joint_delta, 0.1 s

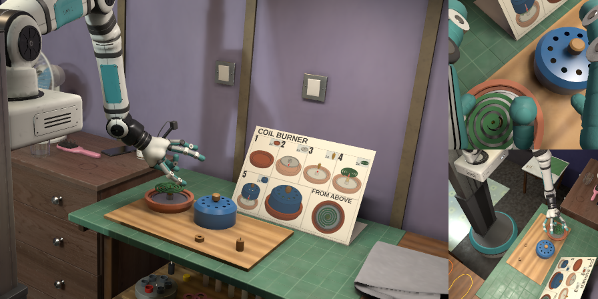R joints -11 68 94 -106 46 -56, 686 -55 150, 52 -60 -60, -76 -1 -65, 103, tips 0 -90 147, 86 -28 147, 40 54 147, 13 -17 93, -64 -21 147. Torso joints 892. Camera -657 -825 693, 87 41 -29, 44 -89 7

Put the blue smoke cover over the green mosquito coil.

R561489563333513581501t500500500i500500500m500499500r500500500l500500500
